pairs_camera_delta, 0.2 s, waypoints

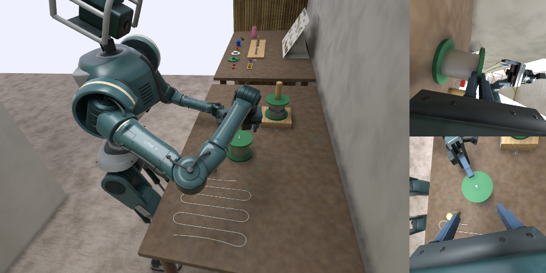R 143 -24 921, 5 47 88, 99 -11 0, 84. L 135 -20 1101, 33 56 -76, -9 -79 -61, 7. Base. Camera 765, -9 -78 -62

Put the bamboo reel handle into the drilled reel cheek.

R: position x=-8 y=+6 z=+4 rotation rx=-1.5 ry=+2.3 rz=+3.8 grip=-5 | L: position x=+0 y=+1 z=+1 rotation rx=+0.2 ry=-0.3 rz=+0.2 grip=-6 | base forward=+0 left=+0 turn_left=+0.0
